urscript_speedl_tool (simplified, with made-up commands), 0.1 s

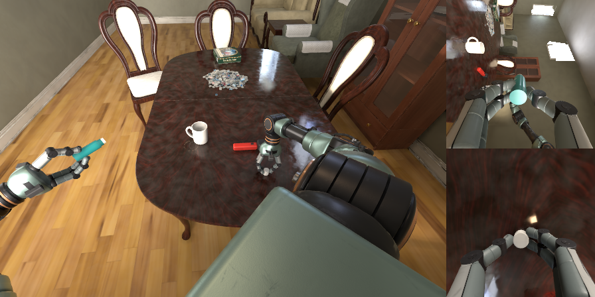R 198 727 546, -3 97 -24, -99 0 13, 19, tips 0 -20 145, 12 17 147, -12 17 147. L -390 406 356, 68 -6 73, -2 -100 -6, 14, tips 0 15 144, 12 -16 146, -12 -16 146. Camera 753, 0 73 68, 100 0 0

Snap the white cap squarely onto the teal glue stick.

right: speedl(in_tool([0.000, 0.000, 0.000, 0.00, 0.00, 0.00]), a=5)
right: rq_move(248)
right: set_thumb([0.000, 0.000, 0.000])
right: set_index([0.000, 0.011, -0.009])
right: set_middle([0.000, 0.012, -0.009])
left: speedl(in_tool([0.000, 0.000, 0.000, 0.00, 0.00, 0.00]), a=5)
left: rq_move(255)
left: set_thumb([0.000, 0.000, 0.000])
left: set_index([0.000, 0.000, 0.000])
left: set_middle([0.000, 0.000, 0.000])
